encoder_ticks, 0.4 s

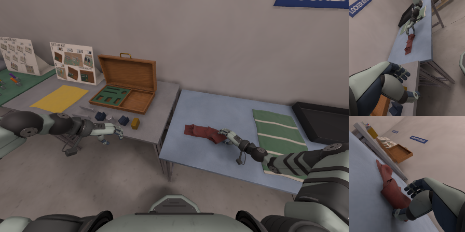R joints 95 58 10 95 -59 -1 -93, 488 -294 831, 48 34 -81, 66 47 59, 51, tips 13 8 104, 17 72 105, 3 71 105, -10 70 102. L joints 165 80 22 126 52 -22 -99, 384 272 997, 0 -1 -100, -50 86 -1, 42, tips 13 -12 104, 18 -67 105, 3 -67 106, -11 -67 102. Torso joints 739. Base. Head 0 50. Camera 131 0 1468, 64 0 -77, 0 -100 0
3125,2705,2158,3127,1374,2031,993,51,13,8,104,17,72,105,3,71,105,-10,70,102,3928,2958,2296,3482,2636,1798,923,42,13,-12,104,18,-67,105,3,-67,106,-11,-67,102,739,0,0,2048,2048,2617

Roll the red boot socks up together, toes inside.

3103,2689,2176,3110,1372,2043,1001,38,13,14,104,17,65,105,3,63,105,-10,62,102,3926,2957,2296,3482,2635,1797,923,42,12,-12,104,18,-67,105,3,-67,105,-11,-67,102,739,0,0,2048,2048,2616
